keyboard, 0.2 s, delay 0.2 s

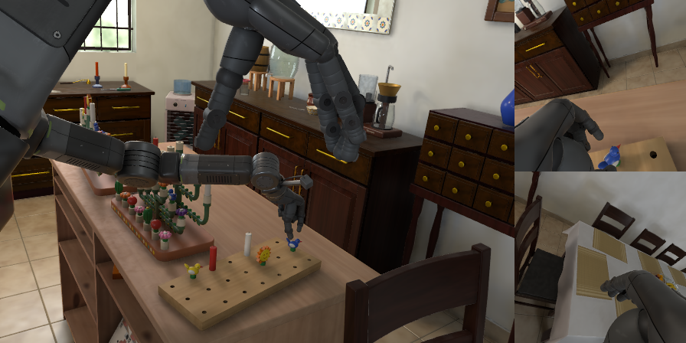R 23 103 377, 0 100 0, 98 0 17, 96, tips 15 -12 123, 21 106 124, 4 106 125, -13 107 122, -28 104 102. L 149 551 1090, 17 98 -10, -51 0 -86, 21, tips 15 -22 124, 15 -72 125, 6 -43 74, -10 -40 66, -22 -39 60. Base. Camera 637, 3 34 94, 100 -8 0

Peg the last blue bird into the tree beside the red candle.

L> f14 x1
